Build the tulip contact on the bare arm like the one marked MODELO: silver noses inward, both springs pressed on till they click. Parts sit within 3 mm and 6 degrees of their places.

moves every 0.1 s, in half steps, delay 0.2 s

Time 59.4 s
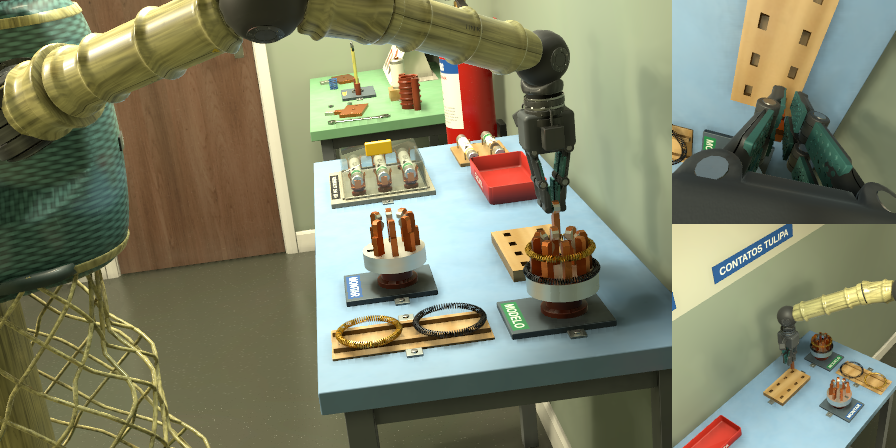C518 R574626632500600500600500509009e476527577

R383444499500436500500e433470420
R368444500499432503500e423474415
R361444498499432503500e422484417
R361444498499430503500e421492420
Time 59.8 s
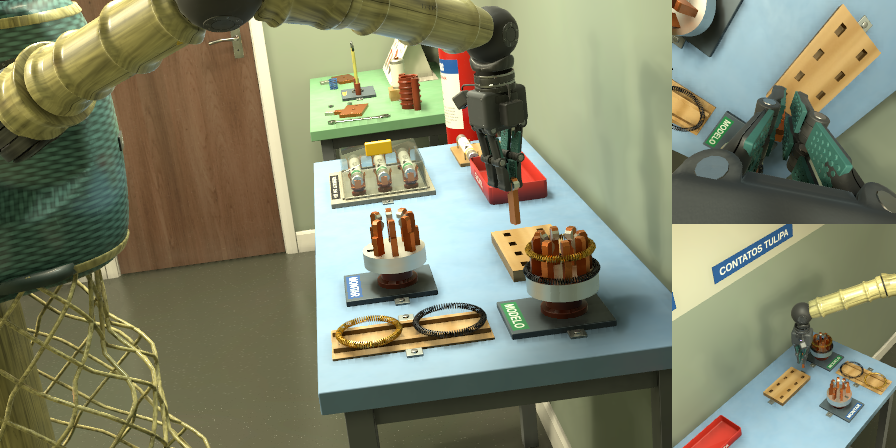C518 R553614631502600500587499549009e464520563

R361448498499430503500e423498426
R364454499499430504500e427506431
R368466498499430504500e430518436
R375482500501432502500
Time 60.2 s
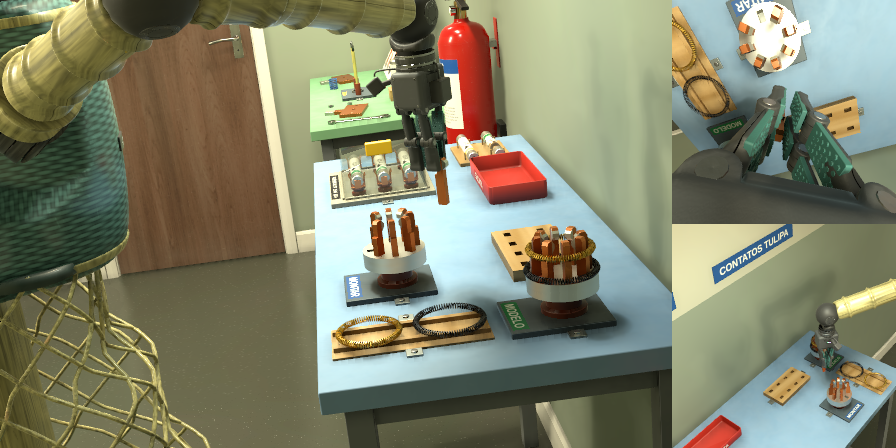C518 R524602631502600500551499586009e446518545

R396508501501440502500
R423532500499452503500
R458560500499470503500
R482576502501486502500e509532495
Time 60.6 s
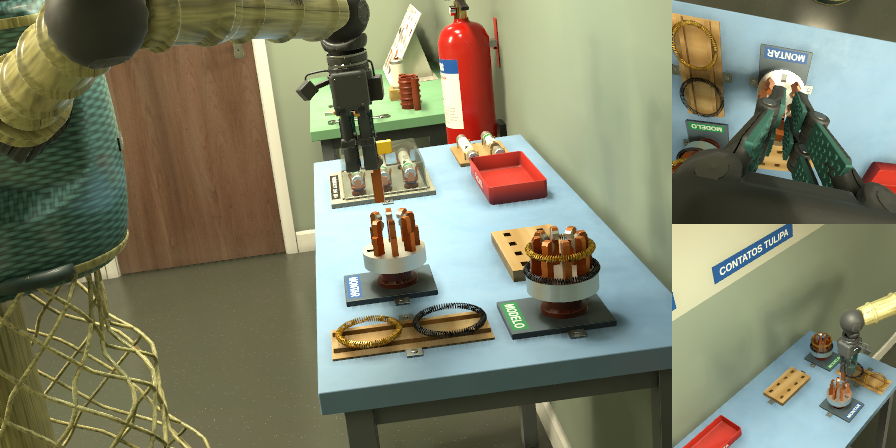C518 R499601630501600500506500600009e433523532

R494564500
R497542499500500500500
R498518501
hold
